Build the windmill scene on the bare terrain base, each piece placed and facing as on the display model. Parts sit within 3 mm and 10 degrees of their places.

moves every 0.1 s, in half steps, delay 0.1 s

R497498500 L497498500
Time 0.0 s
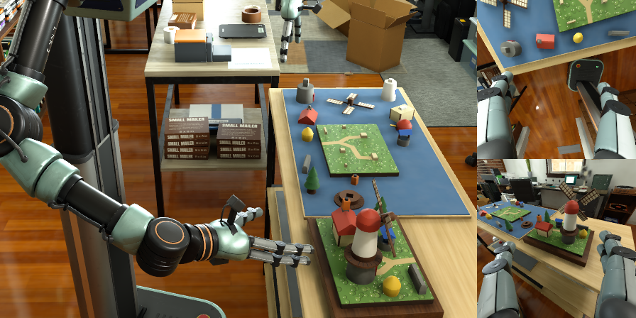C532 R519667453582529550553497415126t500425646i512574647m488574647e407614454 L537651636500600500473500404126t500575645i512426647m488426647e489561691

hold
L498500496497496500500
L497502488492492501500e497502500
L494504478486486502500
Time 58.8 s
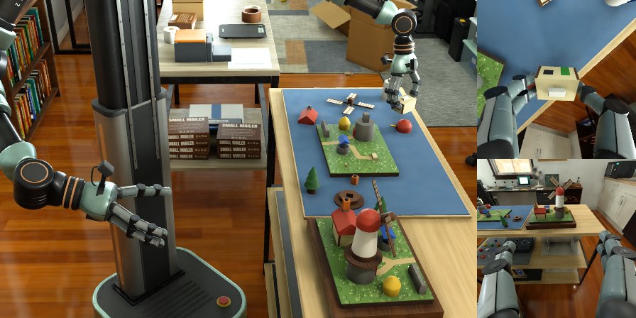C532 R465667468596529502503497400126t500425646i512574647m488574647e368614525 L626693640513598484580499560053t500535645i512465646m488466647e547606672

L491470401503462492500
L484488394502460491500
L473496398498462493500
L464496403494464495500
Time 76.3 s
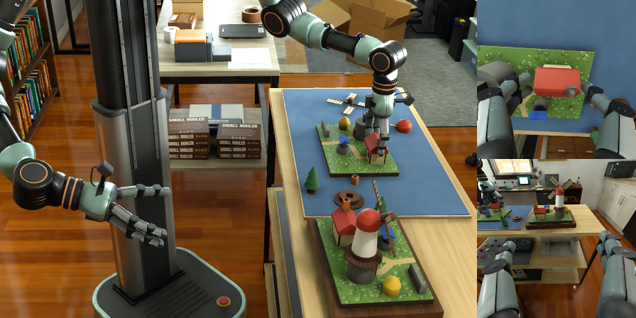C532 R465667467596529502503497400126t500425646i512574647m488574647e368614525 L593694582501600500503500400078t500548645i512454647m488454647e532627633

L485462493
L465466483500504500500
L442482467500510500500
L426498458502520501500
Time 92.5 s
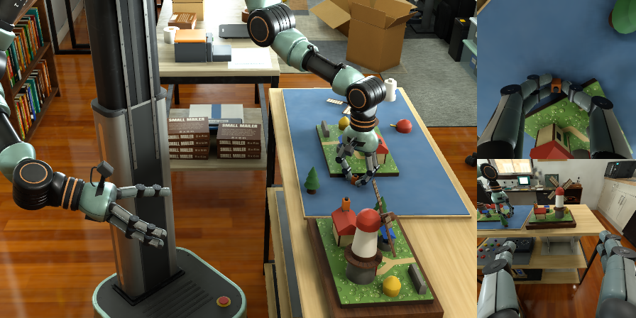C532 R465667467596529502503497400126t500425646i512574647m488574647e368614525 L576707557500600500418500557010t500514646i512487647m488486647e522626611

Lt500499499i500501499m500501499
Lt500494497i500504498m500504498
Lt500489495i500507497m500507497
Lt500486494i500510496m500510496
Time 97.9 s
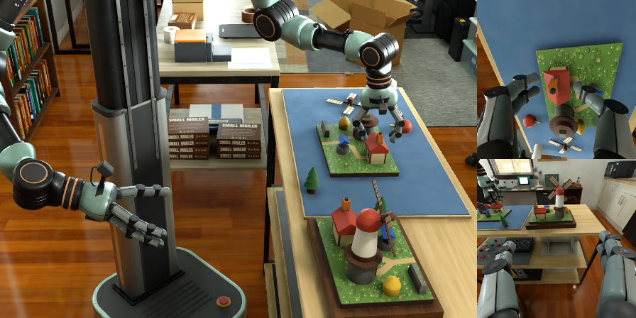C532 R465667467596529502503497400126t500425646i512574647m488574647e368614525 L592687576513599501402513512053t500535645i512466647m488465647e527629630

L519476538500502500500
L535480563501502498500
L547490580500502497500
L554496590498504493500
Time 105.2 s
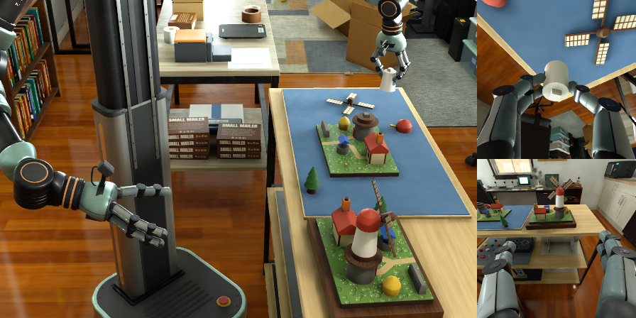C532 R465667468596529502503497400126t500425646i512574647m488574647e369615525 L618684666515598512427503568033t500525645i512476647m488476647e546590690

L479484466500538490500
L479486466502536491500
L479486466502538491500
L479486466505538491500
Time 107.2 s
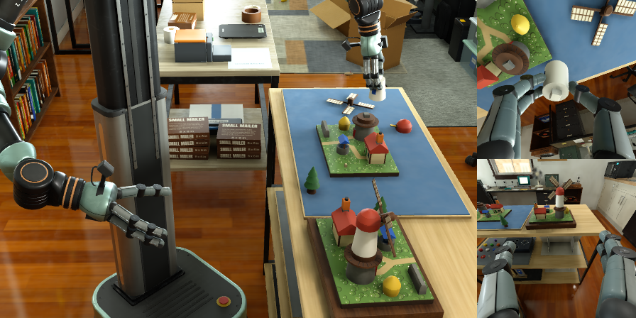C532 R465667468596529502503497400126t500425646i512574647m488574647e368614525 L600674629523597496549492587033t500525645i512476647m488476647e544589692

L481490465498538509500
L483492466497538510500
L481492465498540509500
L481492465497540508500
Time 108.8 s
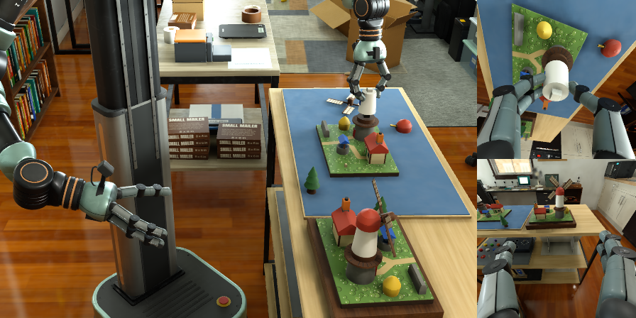C532 R465667468596529502503497400126t500425646i512574647m488574647e368614525 L591675610506598480596500529033t500525645i512476647m488476647e539603684

L501506506
L500504503
L499506502
L499506502
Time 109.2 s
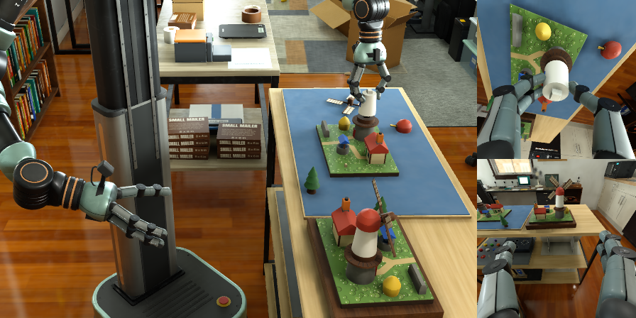C532 R465667468596529502503497400126t500425646i512574647m488574647e368614525 L591676611506598480596500529033t500525645i512476647m488476647e539605683

L499506502
L497508500
L497508500
L499506502
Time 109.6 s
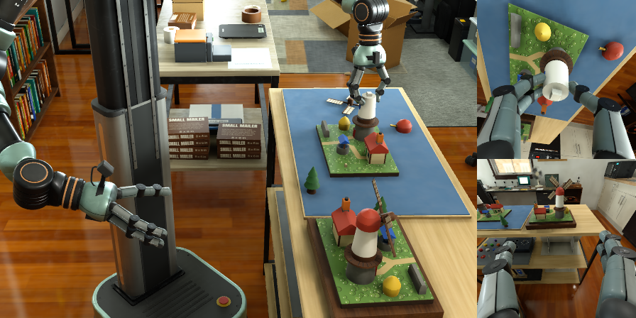C532 R465667468596529502503497400126t500425646i512574647m488574647e368614525 L591679611506598480596500529033t500525645i512476647m488476647e538606682

hold
L498500503
hold
hold
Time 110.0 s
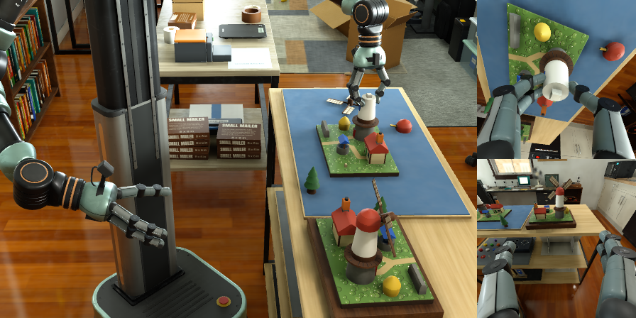C532 R465667468596529502503497400126t500425646i512574647m488574647e368614525 L591679611506598480596500529033t500525645i512476647m488476647e537606682

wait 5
L499500502t500493498i500506498m500506498
Lt500499500i500501500m500501500
Lt500501500i500498500m500498500
Lt500503500i500497500m500497500
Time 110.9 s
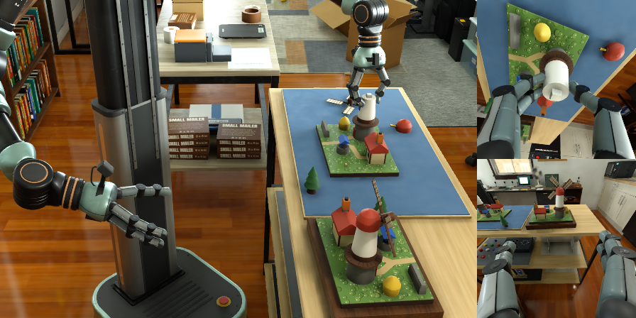C532 R465667468596529502503497400126t500425646i512574647m488574647e368614525 L591679611506598480596500529036t500527646i512474647m488474647e537607682

L499500502502500501500t500504500i500496500m500496500
Lt500508500i500492500m500493500
L499498502m500493500
hold
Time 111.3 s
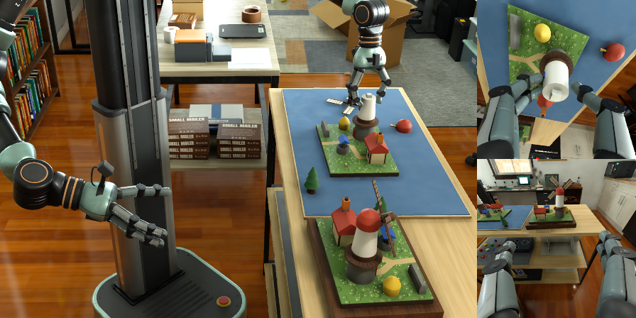C532 R465667467596529502503497400126t500425646i512574647m488574647e368614525 L591679611505598481596501529049t500534646i512468647m488468647e537607682

hold
hold
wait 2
L499494502
L498486503
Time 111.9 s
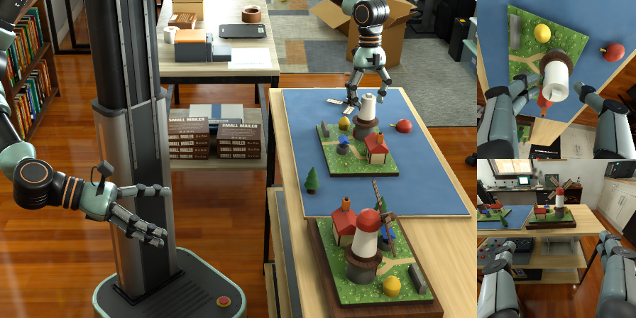C532 R465667468596529502503497400126t500425646i512574647m488574647e368614525 L591679611505598481596501529052t500535646i512466647m488466647e537607682

L498474503
L498458506
L504446508500496500500
L515440514500488500500
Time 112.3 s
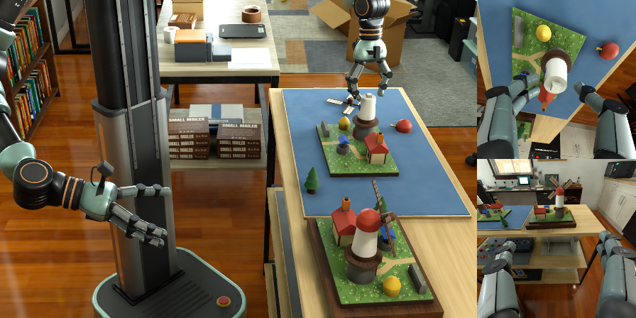C532 R465667468596529502503497400126t500425646i512574647m488574647e368614525 L592670612506598481595500531052t500535646i512466647m488466647e542599686

L530448523500478500500
L546462529501470498500
L557478534503464500500
L561488535503462500500
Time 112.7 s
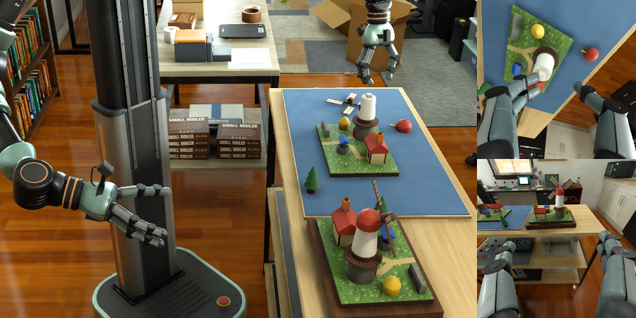C532 R465667468596529502503497400126t500425646i512574647m488574647e368614525 L602663618510598484586500552052t500535646i512466647m488466647e549587689

L560500534500462500500
L557516532500462497500
L553530529500460497500
L543544523500462497500
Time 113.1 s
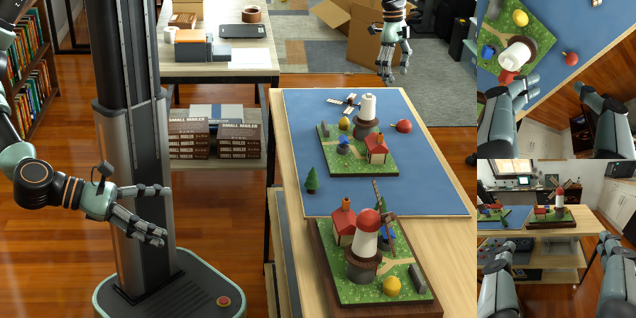C532 R465667468596529502503497400126t500425646i512574647m488574647e368614525 L613666624514598487571499571052t500535646i512466647m488466647e549592686

L535556517500462497500
L527562511501462496500
L521566506499462494500
L516568505498462493500
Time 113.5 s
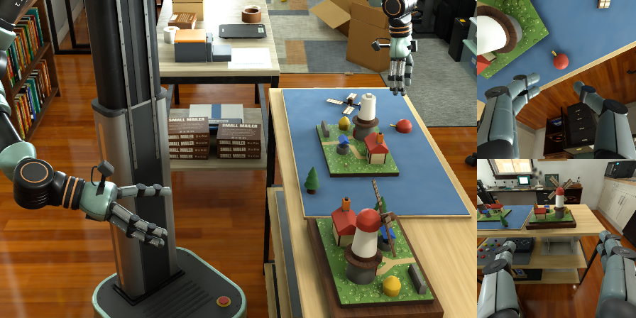C532 R465667468596529502503497400126t500425646i512574647m488574647e368614525 L620681627520598491546499589053t500535646i512466647m488466647e545605677

L512570504497462495500
L508568503497462495500
L504554501497468495500
L502538501498474496500
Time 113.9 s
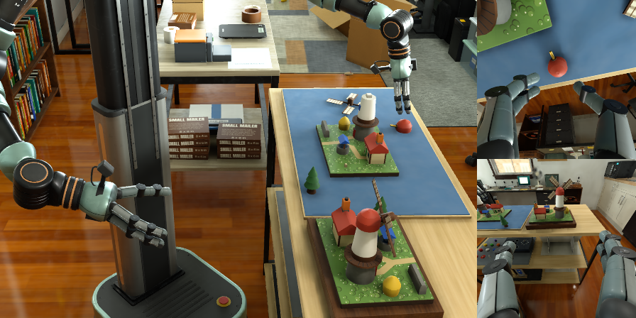C532 R465667468596529502503497400126t500425646i512574647m488574647e368614525 L622693627524597494525500597053t500535646i512466647m488466647e542613668

L502518501500484497500
L500506500500492497500
hold
hold
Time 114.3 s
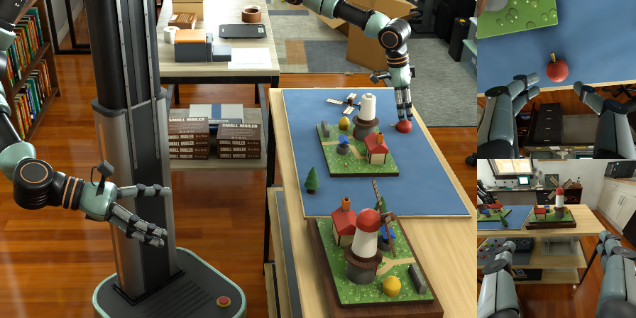C532 R465667468596529502503497400126t500425646i512574647m488574647e368614525 L623696627526597495517500599053t500535646i512466647m488466647e541615666

L500524503
L503550502
L503554500
L503542500
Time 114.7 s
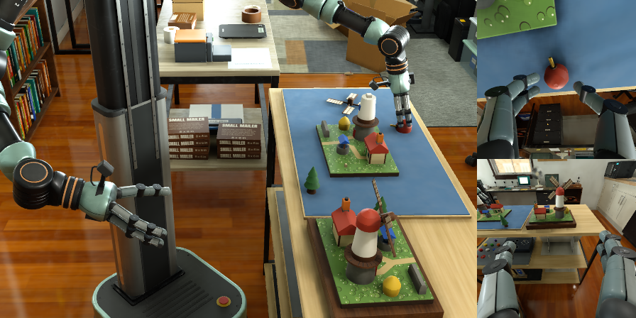C532 R465667468596529502503497400126t500425646i512574647m488574647e368614525 L623704627525597495517500599053t500535646i512466647m488466647e541617660

L502524501
hold
hold
hold
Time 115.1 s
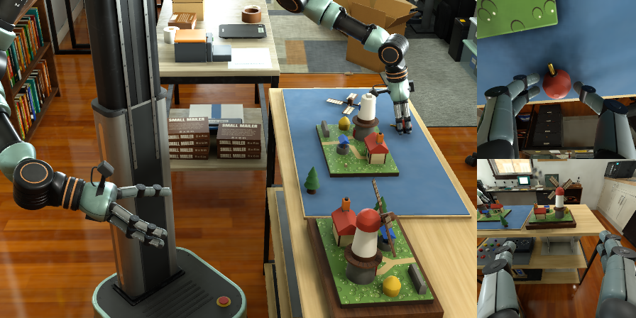C532 R465667468596529502503497400126t500425646i512574647m488574647e368614525 L623707627526597495517500599053t500535646i512466647m488466647e542618658

Lt500495500i500504500m500505500
Li500505500
Lt500495500i500505500m500505500
Lt500494500i500505500m500506500
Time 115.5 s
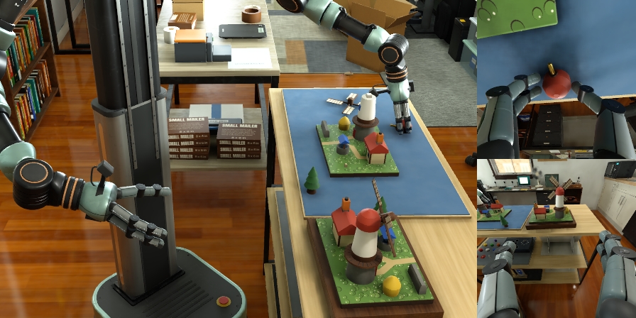C532 R465667467596529502503497400126t500425646i512574647m488574647e368614525 L623707627526597495517500599045t500531646i512469647m488470647e542618658

Lt500494500i500506500m500506500
Lt500497500i500506500m500506500
Lt500500499i500506500m500501500
Lt500494498i500504499m500505498
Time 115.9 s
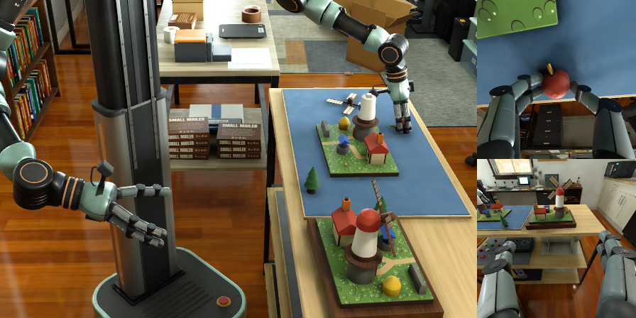C532 R465667468596529502503497400126t500425646i512574647m488574647e368614525 L623707627526597495517500599040t500529646i512472647m488472647e542618658

Lt500488497i500506498m500508498
Lt500483496i500509497m500511497
L499498502t500485496i500510497
L499488502m500512497
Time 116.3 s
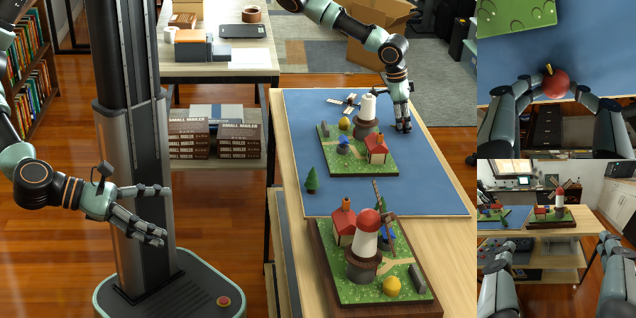C532 R465667468596529502503497400126t500425646i512574647m488574647e368614525 L623707627526597495517500599037t500527646i512472647m488473647e542618658

L499474502t500488497i500508498m500510498
L499448502t500490498i500507499m500509498
L496428499
L492408497501502496500t500489497i500507498
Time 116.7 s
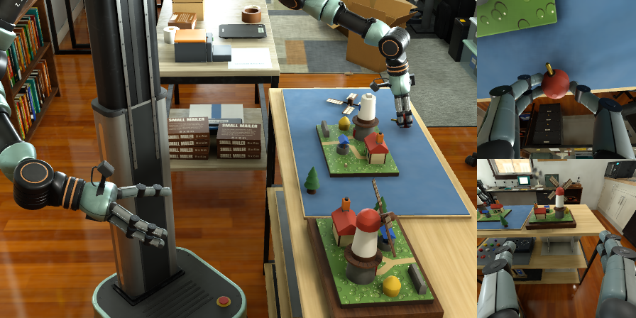C532 R465667468596529502503497400126t500425646i512574647m488574647e368614525 L623695627526596496517500599038t500527646i512472647m488473647e541615664

L484400495502502491500t500488496i500508498m500510497
L475396490503502490500t500486496i500510498m500511497
L464400484502502491500m500512497
L450412476499504494500t500486496i500510497
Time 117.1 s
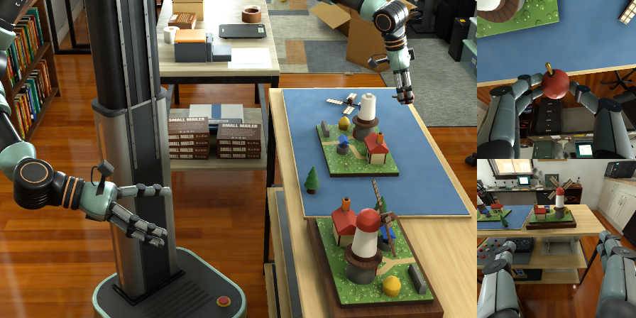C532 R465667468596529502503497400126t500425646i512574647m488574647e368614525 L619677625533595497518497598037t500527646i512472647m488473647e542606679

L435426469
L421444461498504503500
L412464457495504509500
L410484455497504513500
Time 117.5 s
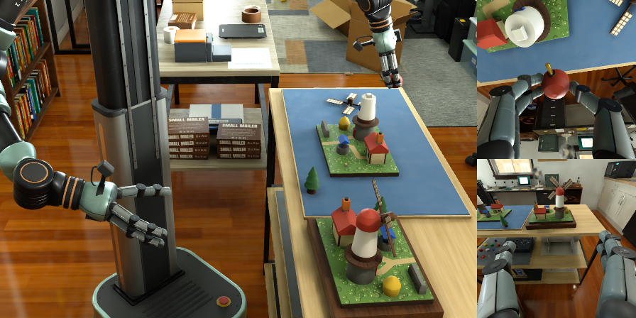C532 R465667468596529502503497400126t500425646i512574647m488574647e368614525 L601665616530595494522499598037t500527646i512472646m488473647e543598686

L417496460500502513500
L439508470t500488496i500508498m500510497
L467514484500502503500t500490497i500507499m500509498
L487512495
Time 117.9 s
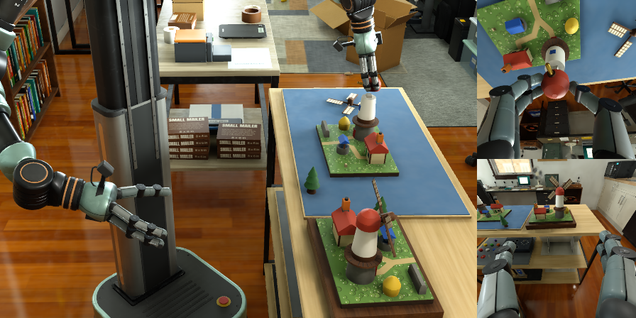C532 R465667467596529502503497400126t500425646i512574647m488574647e368614525 L591667610526596494523500597038t500527645i512472647m488473647e536607683

hold
hold
hold
L499504504499502502500
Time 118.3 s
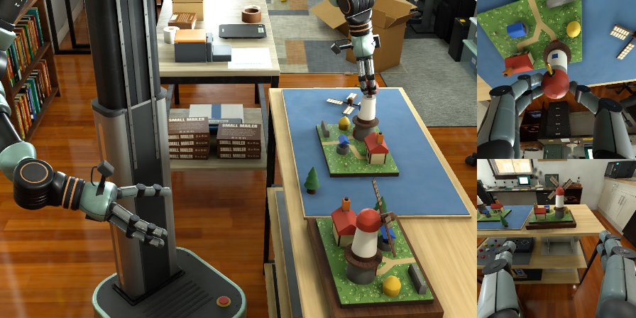C532 R465667468596529502503497400126t500425646i512574647m488574647e368614525 L591667610525597494523500597038t500527645i512472647m488472647e536608682

L499508507498504503500
L499508507
L499504504
L499506502
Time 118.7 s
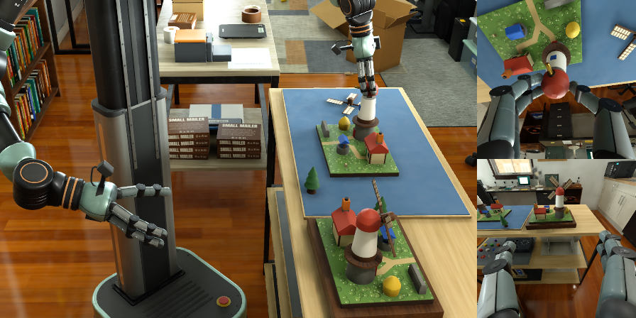C532 R465667468596529502503497400126t500425646i512574647m488574647e368614525 L591669611524597493525501597038t500527645i512472647m488472647e536606684

L499508502
L499508502
L499506502
L499506502
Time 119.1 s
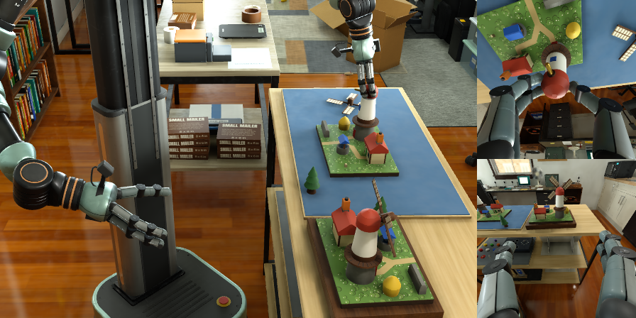C532 R465667467596529502503497400126t500425646i512574647m488574647e368614525 L591671611524597493525501597038t500527645i512472647m488472647e535608683

L497506500
L496504502
hold
hold
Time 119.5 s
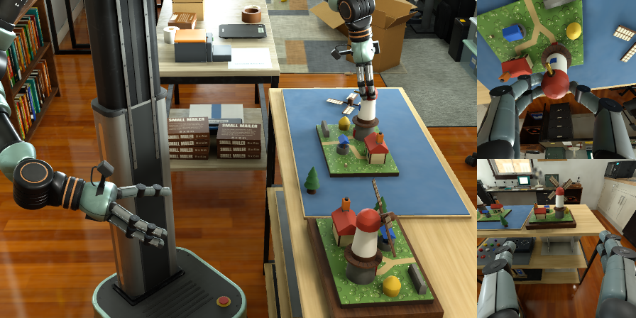C532 R465667467596529502503497400126t500425646i512574647m488574647e368614525 L591672611524597493525501597038t500527645i512472647m488472647e534609682

L499500502
Lt500493498i500506498m500507498
Lt500498500i500502500m500502500
Lt500501500i500499500m500499500
Lt500502500i500498500m500498500
Lt500503500i500496500m500497500
Lt500504500i500495500m500496500
Lt500507500i500494500m500494500
Li500496500
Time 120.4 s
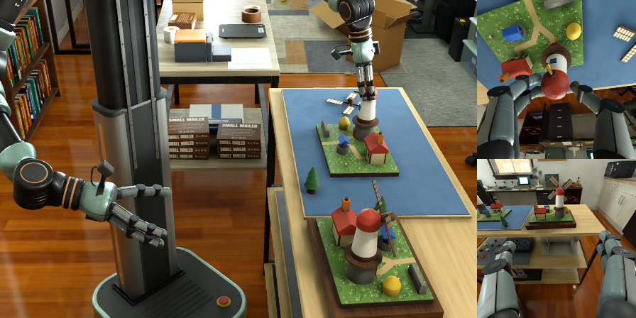C532 R465667468596529502503497400126t500425646i512574647m488574647e368614525 L591672611524597493525501597049t500533646i512467647m488467647e534609682

hold
hold
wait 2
L499496502
L498486503
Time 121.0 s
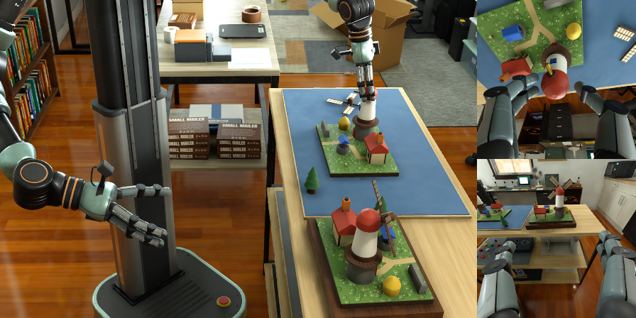C532 R465667468596529502503497400126t500425646i512574647m488574647e368614525 L591672611524597493525501597055t500537646i512465647m488465647e534609682

L496470502
L495440503
L493418505
L491414505
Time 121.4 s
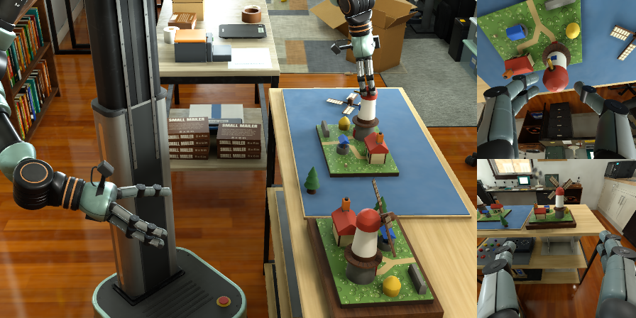C532 R465667467596529502503497400126t500425646i512574647m488574647e368614525 L590661611524597493525501597055t500537646i512465647m488465647e542598687

L489432504
L493460502
hold
hold
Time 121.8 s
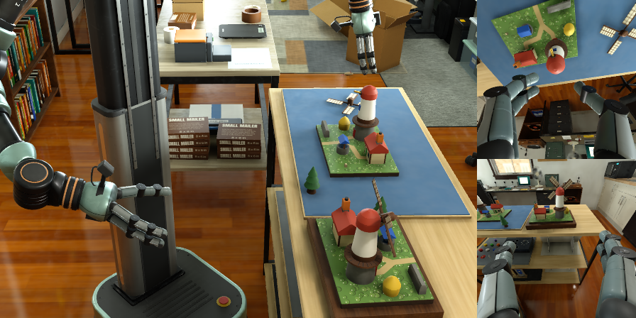C532 R465667468596529502503497400126t500425646i512574647m488574647e369615525 L589652612524597493525501597055t500537646i512465647m488465647e550582691

hold
B500499500
B501490499
B503475497
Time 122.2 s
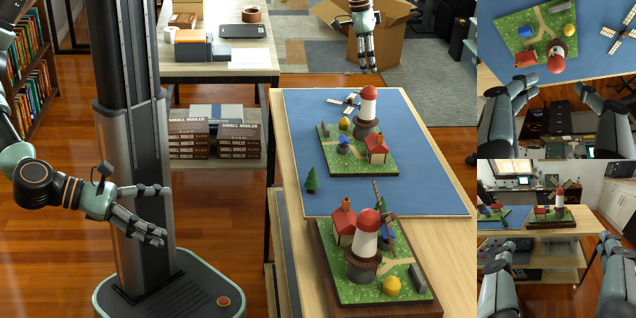C532 R464667467595530502503496400126t500425646i512574647m488574647e367614524 L588653611524597492525502597055t500537646i512465647m488465647e549582689

B504460496
B505451495
B505449494
B505456494
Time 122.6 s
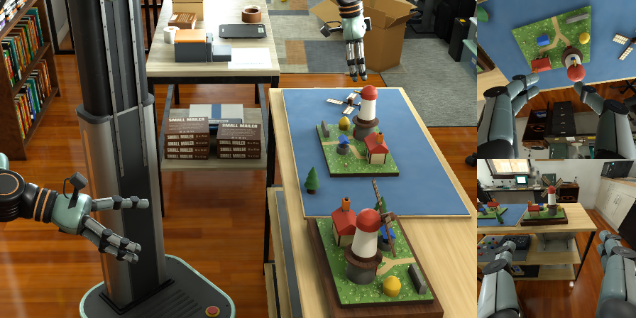C532 R450668452596529501502497400126t500425646i512574647m488574647e355614511 L576652594524597492526501596055t500537646i512465647m488465647e538583674

B503471497
hold
hold
hold
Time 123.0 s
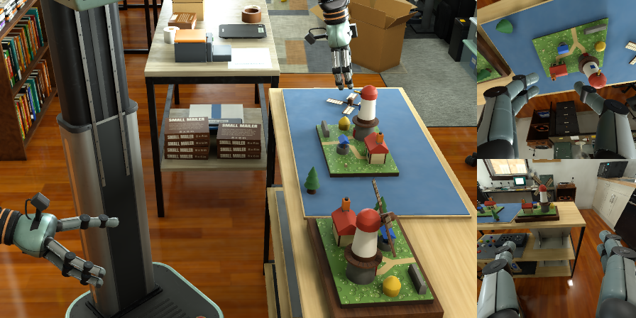C532 R444667447596529500501497400126t500425646i512574647m488574647e349614506 L572652588524597492527501596055t500537646i512465647m488465647e534581668

hold
hold
hold
hold
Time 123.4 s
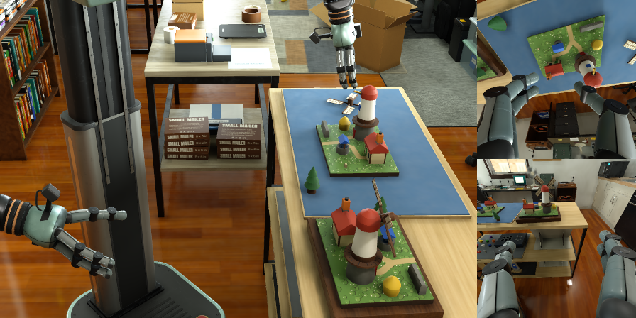C532 R444667446596529500501497400126t500425646i512574647m488574647e350614506 L571652588524597492527501596055t500537646i512465647m488465647e534582668

hold
hold
hold
L497506498499496502500t500498500i500502500m500502500
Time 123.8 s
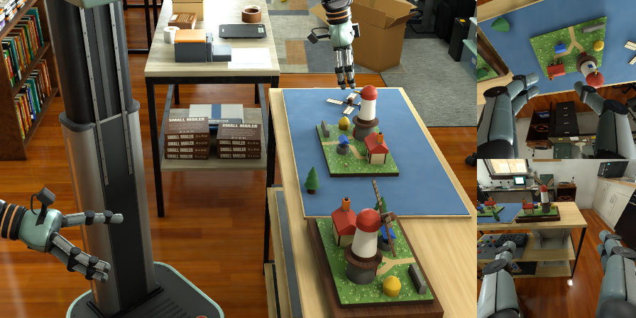C532 R445667447596529500501497400126t500425646i512574647m488574647e349614506 L572652588524597492527501596055t500537646i512465647m488465647e534582668

L490512484499490504500t500495500i500505500m500505500
L477520467496484505500t500495500i500505500m500505500
L472528458495482503500t500498500i500501500m500501500
L465540450493480502500t500495499i500504499m500504499
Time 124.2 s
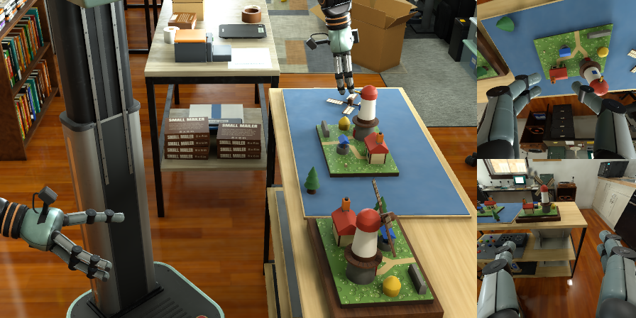C532 R445667447596529500501497400126t500425646i512574647m488574647e349614506 L568657583522597492517504598047t500532646i512469647m488468647e524604660

L458550440493480502500t500499500i500501500m500501500
L456554433492478504500t500494499i500504499m500505499
L454556429492478507500t500500501i500500501m500501500
L455558427497476510500t500496499i500503499m500503499
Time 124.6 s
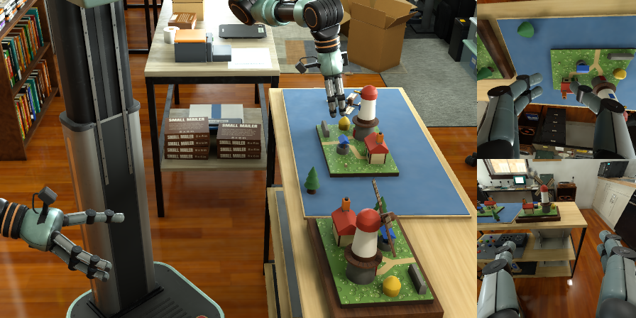C532 R445667447596529500501497400126t500425646i512574647m488574647e349614506 L559670567519598490500510599040t500529646i512471647m488472646e505626639

L455558427500476516500t500501500i500500501m500500501
L457560428506476522500t500501500
L460560431510478523500i500499500m500499500
L468550444510480520500
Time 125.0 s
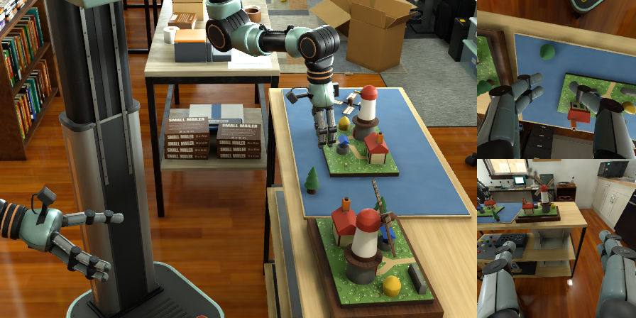C532 R444667446596529500501497400126t500425646i512574647m488574647e349614506 L550682552505600497482504598040t500529645i512471647m488472647e494633615

L476538463506484515500
L488520486504490508500
L496508499
L500500503500498500500
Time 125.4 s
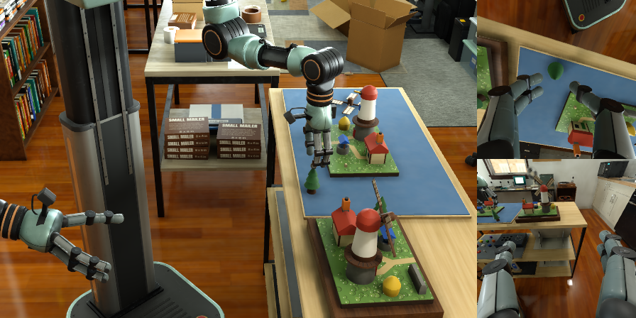C532 R444667446596529500501497400126t500425646i512574647m488574647e349614506 L547686548500600500476500597041t500529645i512471646m488471646e494633606

hold
hold
hold
hold
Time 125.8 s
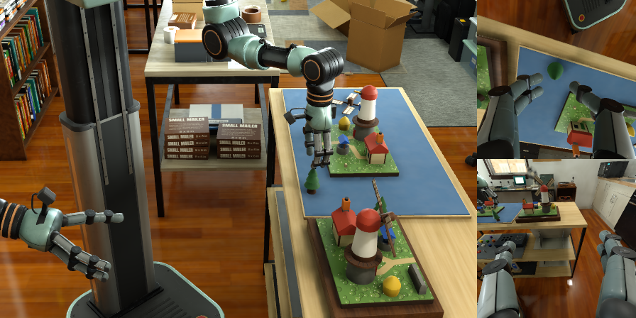C532 R444667446596529500501497400126t500425646i512574647m488574647e349614506 L548686548500600500475500597041t500529645i512471646m488471646e494633606

hold
L502500504
hold
hold
L500498500
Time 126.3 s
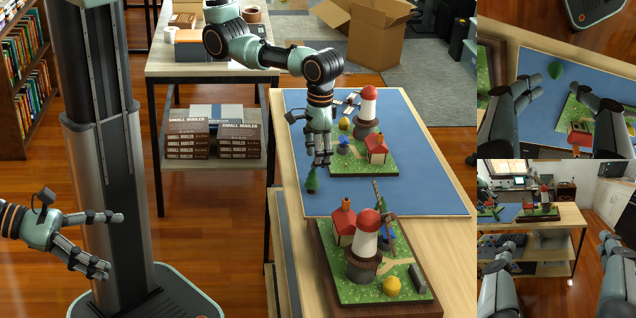C532 R444667446596529500501497400126t500425646i512574647m488574647e349614506 L548686548500600500475500597041t500529645i512471646m488471646e494633607

L500500500
L499508502
L499522502
L498538503
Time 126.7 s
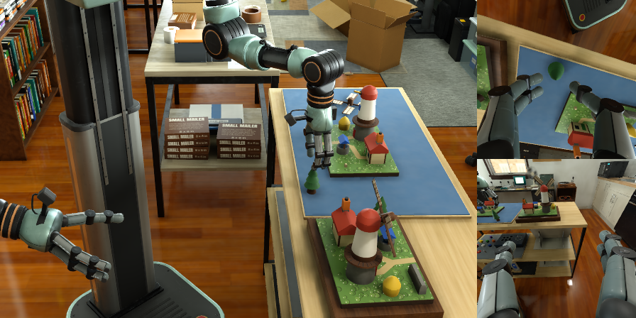C532 R444667446596529500501497400126t500425646i512574647m488574647e349614506 L548690548500600500475500597041t500529645i512471646m488471646e494633606

L499548502
L499552502
L499548502
L499538502
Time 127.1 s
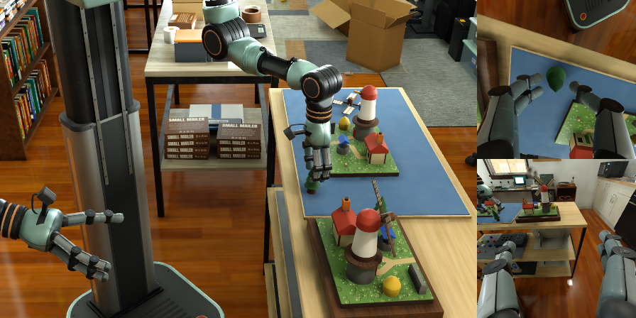C532 R444667446596529500501497400126t500425646i512574647m488574647e349614506 L548700548500600500475500597041t500529645i512471646m488471646e494633606

L499522502
L499510502
hold
hold
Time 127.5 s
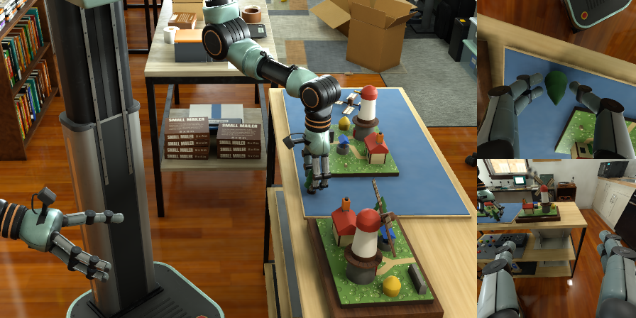C532 R444667446596529500501497400126t500425646i512574647m488574647e349614506 L548702548500600500475500597041t500529645i512471646m488471646e494633605

hold
Lt500495500i500504500m500504500
hold
Lt500495500i500504500m500504500
Lt500495500i500504500m500504500
Lt500495500i500504500m500504500
